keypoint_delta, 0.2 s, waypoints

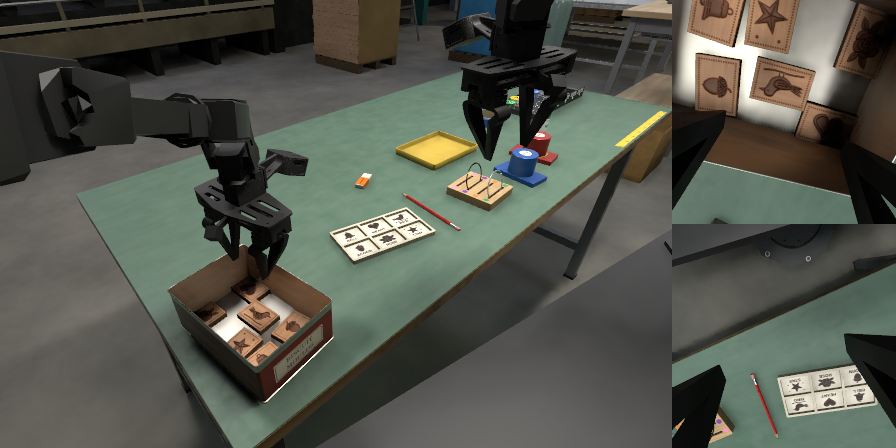R 213 207 462, 4 100 0, -86 3 -51, 66. L -129 359 417, 0 100 0, -77 0 64, 64. Camera 474, -1 58 81, 100 2 0

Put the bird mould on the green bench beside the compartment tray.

R500500500500500500500500500 L500506500504500500497501506
